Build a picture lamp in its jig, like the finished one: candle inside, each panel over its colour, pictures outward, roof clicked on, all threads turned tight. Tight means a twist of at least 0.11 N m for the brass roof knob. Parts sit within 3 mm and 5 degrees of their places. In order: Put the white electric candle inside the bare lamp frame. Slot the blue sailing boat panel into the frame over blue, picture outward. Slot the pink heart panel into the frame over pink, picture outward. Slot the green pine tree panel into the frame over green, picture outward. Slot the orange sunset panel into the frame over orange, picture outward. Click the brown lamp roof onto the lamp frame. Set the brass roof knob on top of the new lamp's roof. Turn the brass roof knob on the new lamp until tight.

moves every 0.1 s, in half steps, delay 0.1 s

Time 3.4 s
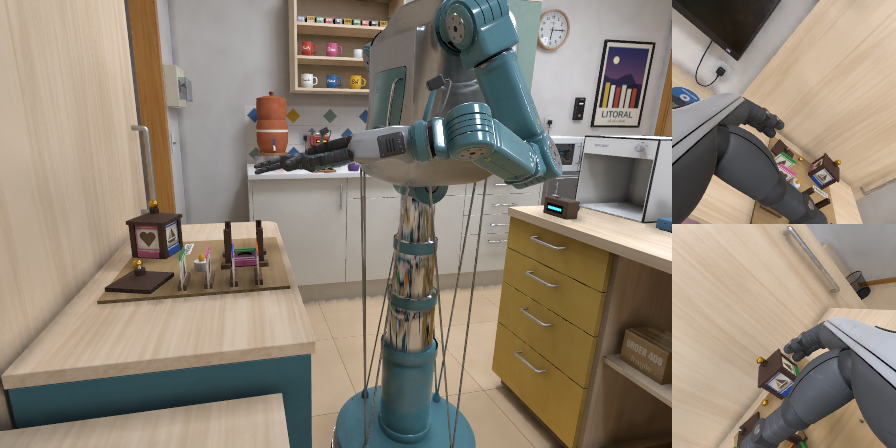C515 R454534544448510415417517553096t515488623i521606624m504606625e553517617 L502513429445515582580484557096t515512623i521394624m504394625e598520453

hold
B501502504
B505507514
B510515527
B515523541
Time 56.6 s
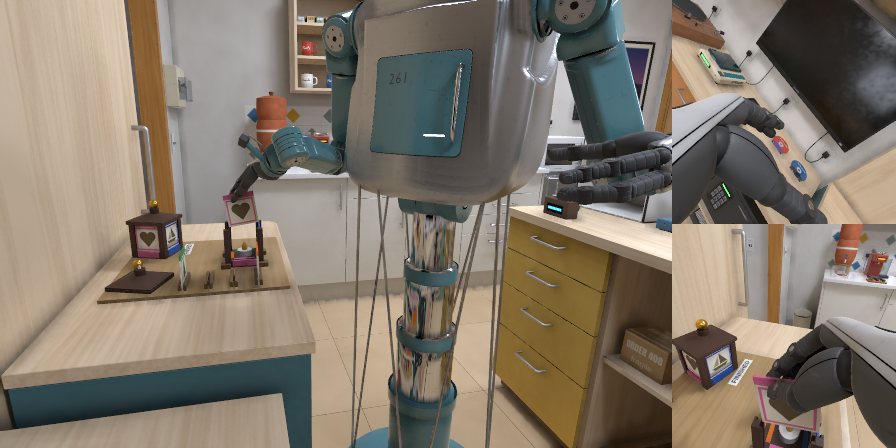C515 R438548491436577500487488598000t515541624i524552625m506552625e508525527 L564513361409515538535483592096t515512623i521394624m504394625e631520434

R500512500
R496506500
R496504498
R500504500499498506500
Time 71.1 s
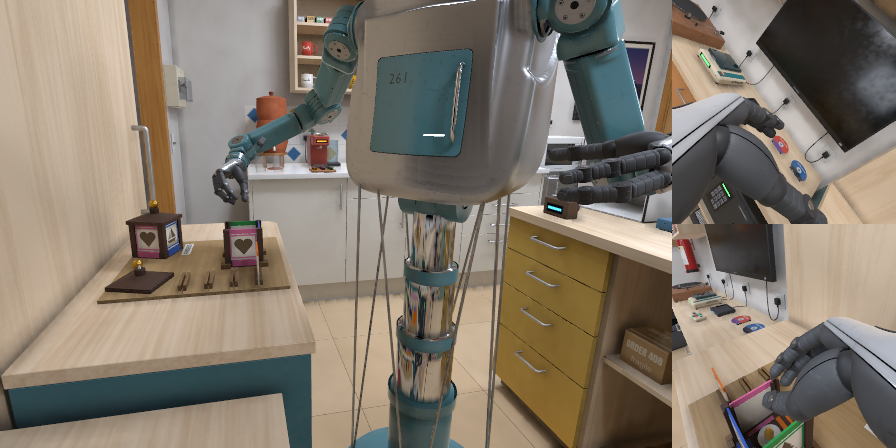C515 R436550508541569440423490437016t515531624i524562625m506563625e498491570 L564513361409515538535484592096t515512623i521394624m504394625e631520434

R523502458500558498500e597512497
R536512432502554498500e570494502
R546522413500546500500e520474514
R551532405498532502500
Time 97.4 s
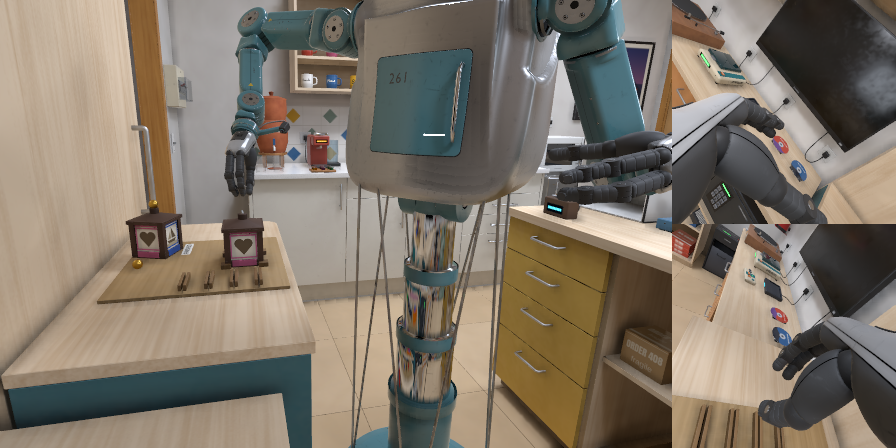C515 R450539469507598482489483402036t515521624i524572625m507572625e445446550 L564513361409515538535483592096t515512623i521394624m504394625e631520434

R523484444483446510500
R513484453484448512500
R504484464486452517500
R495486477486456519500e504546500
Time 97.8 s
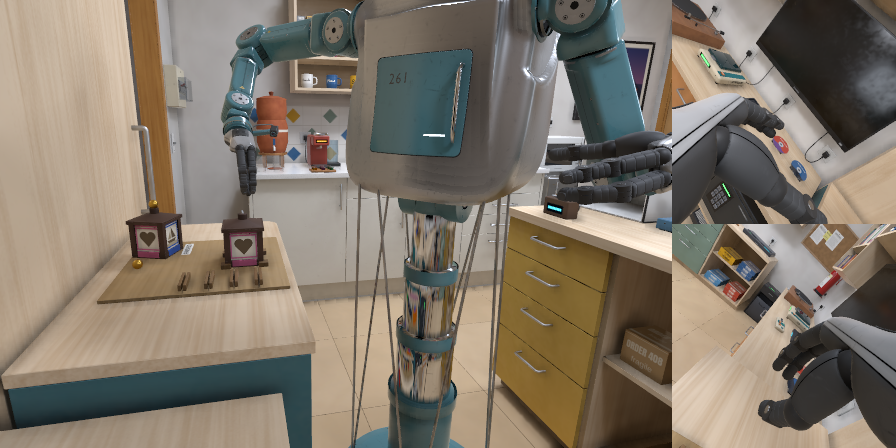C515 R454536458507596474528473408036t515521624i524572625m507572625e444456550 L564513361409515538535483592096t515512623i521394624m504394625e631520434

R483488490488460519500e513550510
R471492505492462521500e520554516
R458492517495468524500e524550519
R454496529497476522500e524538519
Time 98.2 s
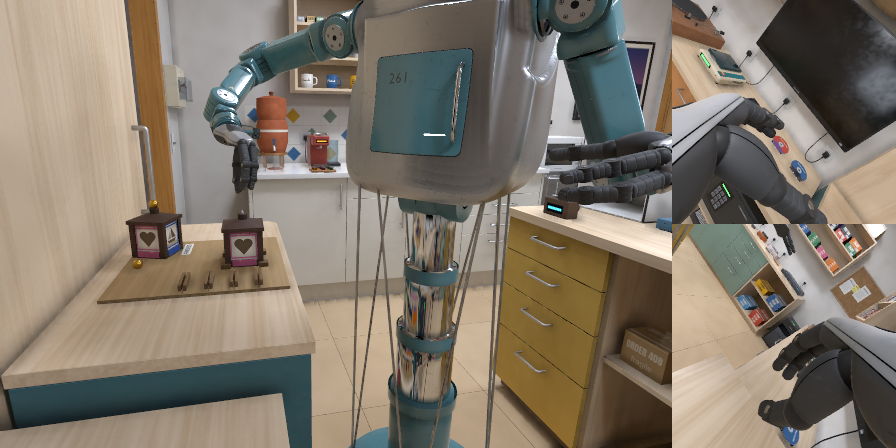C515 R449533456502595469556473422036t515521624i524572625m507572625e448467552 L564513361409515538535483592096t515512623i521394624m504394625e631520434

R453500543502480520500e528534521
R454502553506486517500e530530524
R458506564511492513500e533526526
R467510573513498508500e539526529
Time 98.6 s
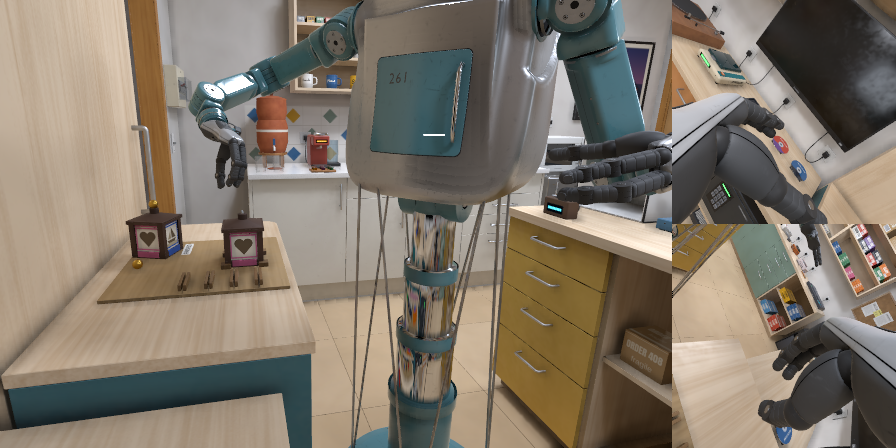C515 R439534466493595470569483430036t515521624i524572625m507572625e454473557 L564513361409515538535483592096t515512623i521394624m504394625e631520434

R481512580516504500500e543524529
R492514584519510494500e545518531
R503516583521514492500e545514529
R509514578523516491500e543510527
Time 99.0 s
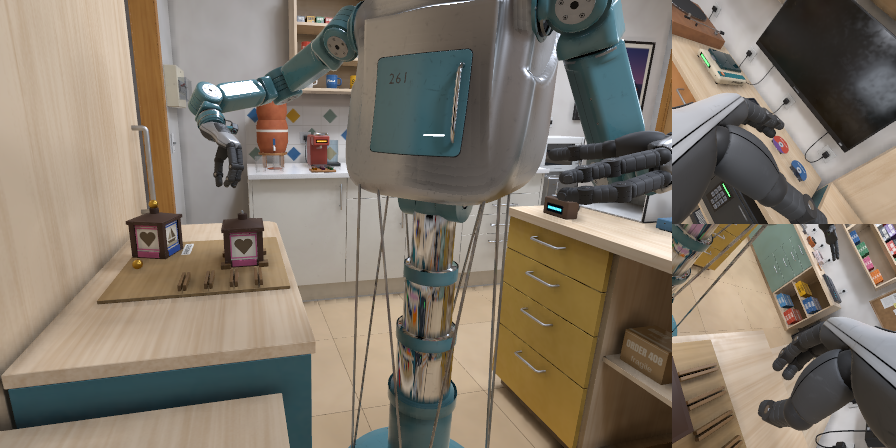C515 R436536484493598482566491426036t515521624i524572625m507572625e464478564 L564513361409515538535483592096t515512623i521394624m504394625e631520434

R512512572521518490500
R513508562517516490500
R510506550515514492500
R508504533511510495500
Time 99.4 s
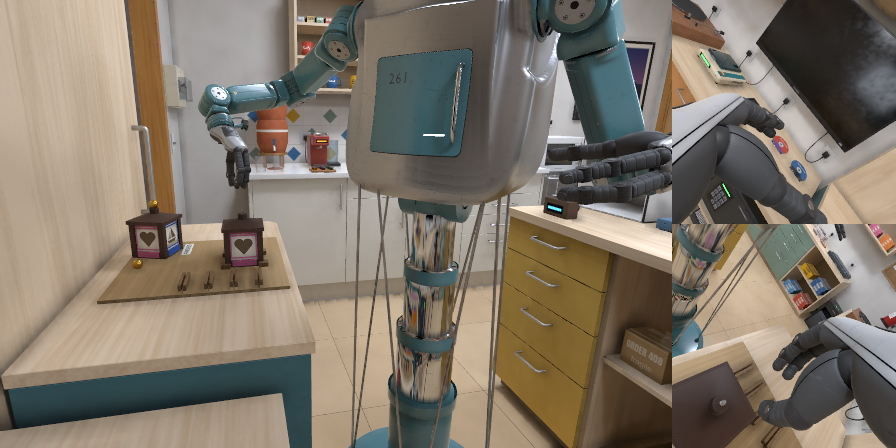C515 R439539499499600496557497418036t515521624i524572625m507572625e472478568 L564513361409515538535484592096t515512623i521394624m504394625e631520434

R506502517
hold
R500500500502500500500
hold
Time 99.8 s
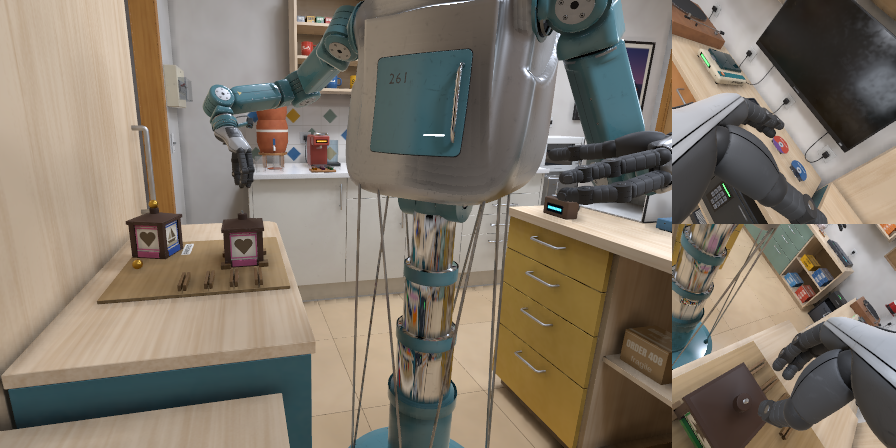C515 R440539502500600499554500416036t515521624i524572625m507572625e473478569 L564513361409515538535483592096t515512623i521394624m504394625e631520434

hold
R500512500500506500500e513524495
R500526500500512498500e523542493
R498534500498516498500
